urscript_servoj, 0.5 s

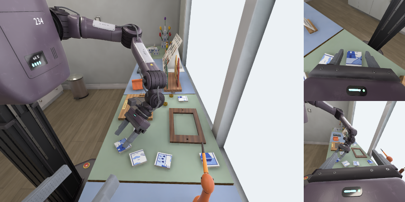R joints 20 107 -73 112 41 63 -120, 364 -302 248, 33 94 -7, 91 -30 29, 110. L joints 78 20 -110 83 -54 43 -167, 335 -33 50, -64 -47 -61, -60 80 0, 68. Torso joints 707. Base. Camera 494 -423 482, -6 84 -54, 100 5 -4
servoj([0.3568, 1.8608, -1.2813, 1.9598, 0.7077, 1.0935, -2.0882]) # right
rq_move(0) # right
servoj([1.3528, 0.3522, -1.9268, 1.4453, -0.9426, 0.7470, -2.9205]) # left
rq_move(96) # left
set_torso([0.707])
set_base([0.000, 0.000, 0.0000])

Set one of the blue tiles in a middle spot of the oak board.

servoj([0.3568, 1.8618, -1.2804, 1.9608, 0.7070, 1.0930, -2.0881]) # right
servoj([1.3752, 0.3137, -1.9783, 1.4425, -0.9014, 0.7508, -2.9120]) # left
